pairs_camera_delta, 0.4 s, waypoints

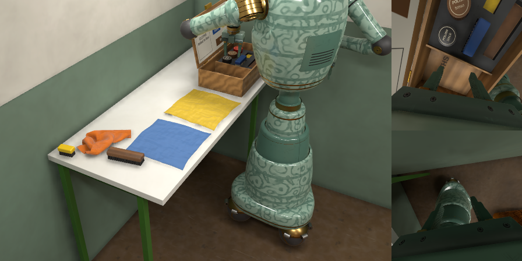R 664 -289 2239, 0 82 57, 92 22 -33, 64. L 190 -399 2208, 1 81 58, 96 16 -23, 61. Base. Camera 1075, 0 -82 -57

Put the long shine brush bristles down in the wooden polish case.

R: position x=+0 y=+0 z=+0 rotation rx=+0.0 ry=-0.3 rz=-0.1 | L: position x=-16 y=+11 z=-16 rotation rx=-0.5 ry=-2.7 rz=-1.9 | base forward=+0 left=+0 turn_left=+0.0
